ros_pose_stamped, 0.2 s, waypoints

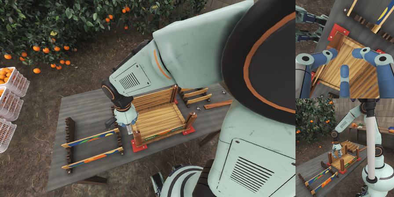R 294 196 214, -7 0 -100, 100 -1 -7, 32, tips 0 -24 147, 21 12 146, -21 12 146. Base. Head -18 52. Camera 44 186 721, 59 -20 -79, -32 -95 0
pose: {position: {x: 0.2942, y: 0.1955, z: 0.2135}, orientation: {x: -0.710, y: -0.704, z: 0.024, w: 0.025}}
gripper: {position: 0.0318}
thumb: {thumb_x: 0.0000, thumb_y: -0.0238, thumb_z: 0.1469}
index: {index_x: 0.0208, index_y: 0.0121, index_z: 0.1464}
middle: {middle_x: -0.0207, middle_y: 0.0118, middle_z: 0.1463}
base: {forward: 0.0000, left: 0.0000, turn_left: 0.000}
head: {pan: -0.322, tilt: 0.905}

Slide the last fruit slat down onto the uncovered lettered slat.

pose: {position: {x: 0.2924, y: 0.2584, z: 0.1940}, orientation: {x: -0.707, y: -0.707, z: 0.020, w: 0.027}}
gripper: {position: 0.0319}
thumb: {thumb_x: 0.0000, thumb_y: -0.0234, thumb_z: 0.1464}
index: {index_x: 0.0206, index_y: 0.0121, index_z: 0.1464}
middle: {middle_x: -0.0201, middle_y: 0.0118, middle_z: 0.1463}
base: {forward: -0.0001, left: -0.0001, turn_left: 0.000}
head: {pan: -0.321, tilt: 0.905}
